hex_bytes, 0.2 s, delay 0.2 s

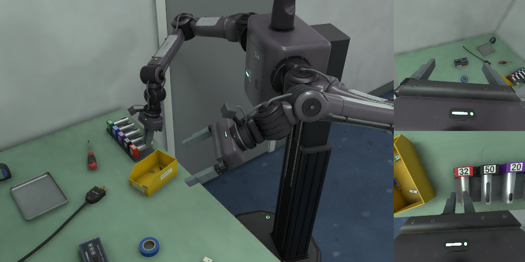R -218 952 1245, -22 96 -15, -58 0 81, 17. L -26 574 675, -87 50 -2, -8 -9 99, 110. Base. Camera 1021, -1 59 81, 100 2 0

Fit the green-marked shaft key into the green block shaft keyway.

8BE7496DD7C18A193CD967FF8017F9800800800000800800800
